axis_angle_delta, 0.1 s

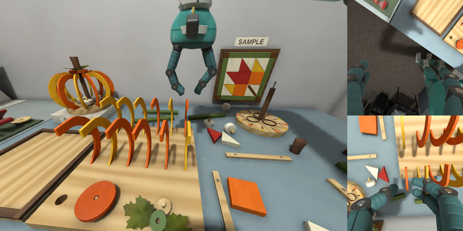R 435 -198 156, 5 -4 -100, 52 85 -1, 24, tips 0 -21 145, 12 20 146, -12 20 147. L 299 371 316, 1 0 -100, 0 -100 0, 126, tips 0 75 145, 12 -74 147, -12 -74 147. Base. Head -25 29. Camera 191 -38 234, 79 -37 -48, -43 -90 0

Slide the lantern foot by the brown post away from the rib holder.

right position: 0.1 0.5 -0.8; rotation: 0.17 -0.06 0.98 1.4; gripper: 2.4; thumb: 0.0 0.0 0.0; index: 0.0 0.0 0.0
left position: 0.0 0.0 0.0
base: 0.0 0.0 0.0
